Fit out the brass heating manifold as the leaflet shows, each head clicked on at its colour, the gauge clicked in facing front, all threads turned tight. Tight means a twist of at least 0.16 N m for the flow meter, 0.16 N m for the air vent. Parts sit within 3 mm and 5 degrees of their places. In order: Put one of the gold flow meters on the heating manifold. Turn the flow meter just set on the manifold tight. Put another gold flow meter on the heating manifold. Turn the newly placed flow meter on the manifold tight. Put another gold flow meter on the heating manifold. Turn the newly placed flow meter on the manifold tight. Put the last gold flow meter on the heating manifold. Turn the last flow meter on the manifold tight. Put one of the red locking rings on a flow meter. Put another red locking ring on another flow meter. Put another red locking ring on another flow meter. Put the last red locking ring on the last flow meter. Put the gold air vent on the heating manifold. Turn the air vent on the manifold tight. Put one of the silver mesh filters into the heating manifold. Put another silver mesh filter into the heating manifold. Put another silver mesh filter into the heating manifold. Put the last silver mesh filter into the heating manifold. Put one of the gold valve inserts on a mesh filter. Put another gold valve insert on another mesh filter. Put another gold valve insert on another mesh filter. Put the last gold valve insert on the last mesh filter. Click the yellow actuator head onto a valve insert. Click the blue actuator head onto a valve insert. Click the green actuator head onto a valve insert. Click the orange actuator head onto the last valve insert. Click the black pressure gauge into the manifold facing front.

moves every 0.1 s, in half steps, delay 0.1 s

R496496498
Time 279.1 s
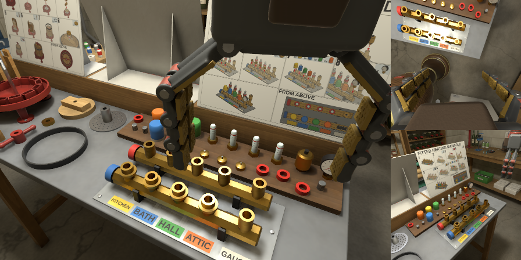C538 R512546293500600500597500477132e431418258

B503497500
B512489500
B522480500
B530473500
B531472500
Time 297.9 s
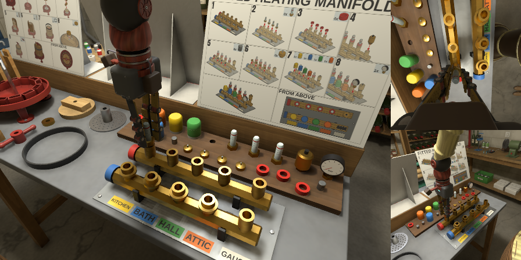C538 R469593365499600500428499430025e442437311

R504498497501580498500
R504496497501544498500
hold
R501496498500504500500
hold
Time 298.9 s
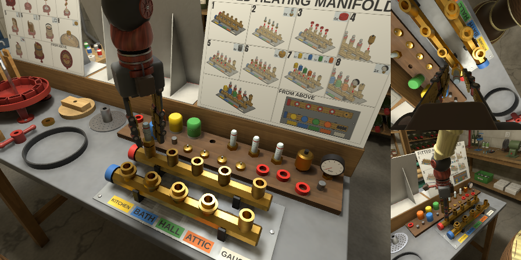C538 R469593365499600500417500444036e442437311

R499496497500376500500
R499498497500376500500
R501498498500376500500
R501498498500378500500
R501496498500378500500
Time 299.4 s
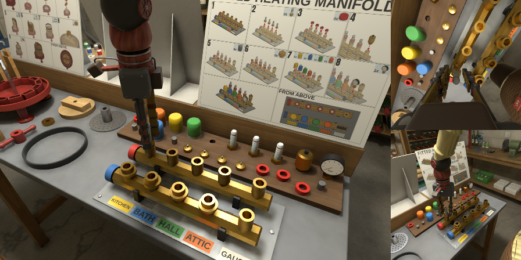C538 R469593365500600500522500402036e442437311

R499496497500378500500
R499496497500376500500
R499498497500376500500
R500498500500376500500
R500498500500378500500
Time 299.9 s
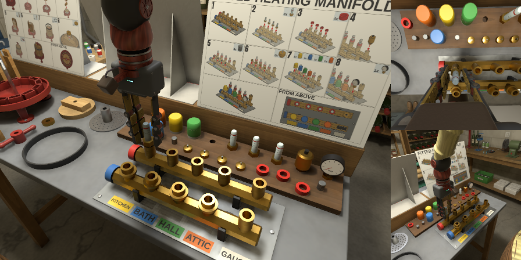C538 R469593365500600500597500474036e442437311

R501496498500378500500
R499496497500376500500
R499496497503376499500
R498498499502376501500
R499498497500378500500
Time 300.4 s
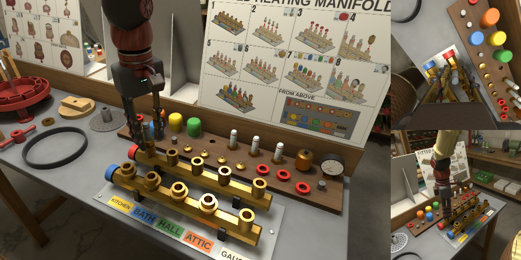C538 R470593365500600500567500574036e442437311

R499498497500378500500
R498496499501378498500
R498496499500376500482
R499496497500376500500
R501498498500384500500
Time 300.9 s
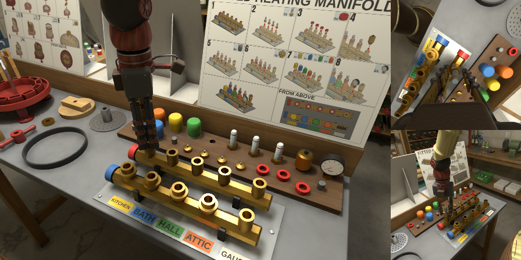C538 R469593365500600500465500594036e442437311

R501496498502426501500
R499496497500470500500
R499496497
hold
hold
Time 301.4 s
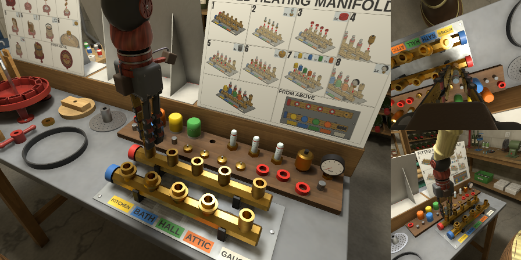C538 R470593365500600500428500570025e442437311

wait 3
R497496496
hold
hold
R497496496500548500500
R499496497500596500500
R499496497500620500500
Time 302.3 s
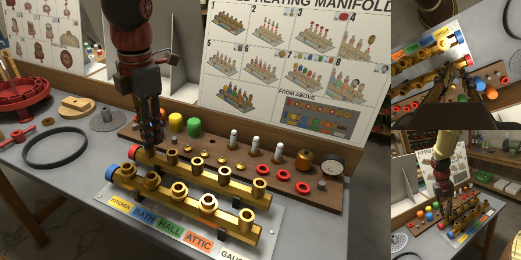C538 R470593365500600500454500589025e442437311

R499496497500622500500
R498496499500622500500
R498496499500622500500
R498496499500622500500
R497496501500622500500
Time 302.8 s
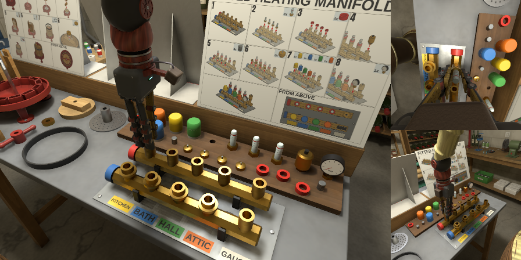C538 R470593365500600500556500583025e442437311

R497496501500622500500
R499496502500622500500
R499496502500622500500
R501496503500622500500
R501496503500622500500
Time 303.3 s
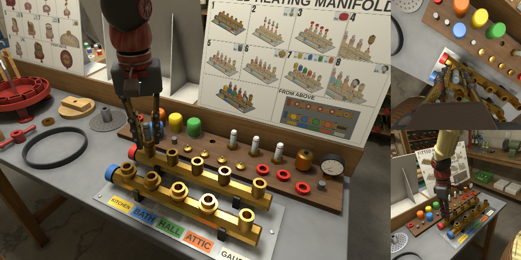C538 R469593365500600499599500489025e442437311

R501496503501622498500
R503496504501620498500
R504496502501620498500
R504496502501622498500
R504496502501622498500
